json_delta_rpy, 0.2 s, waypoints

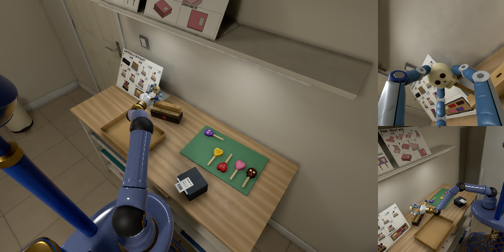R 653 544 214, 94 33 0, 0 -1 -100, 49, tips 0 -32 146, 27 16 147, -31 17 146. Base. Camera 12 -321 1026, 50 46 -74, 67 -74 -1

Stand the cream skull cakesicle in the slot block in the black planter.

{"arm": {"position": {"x": 0.2, "y": 0.3, "z": -10.2}, "rotation": {"roll": 0.8, "pitch": -0.3, "yaw": 0.0}, "grip": 0.25, "thumb": {"thumb_x": 0.0, "thumb_y": 9.7, "thumb_z": -2.9}, "index": {"index_x": -13.9, "index_y": -6.3, "index_z": -5.0}, "middle": {"middle_x": 15.0, "middle_y": -7.0, "middle_z": -5.0}}, "base": {"forward": 0.0, "left": -0.5, "turn_left": 0.0}}
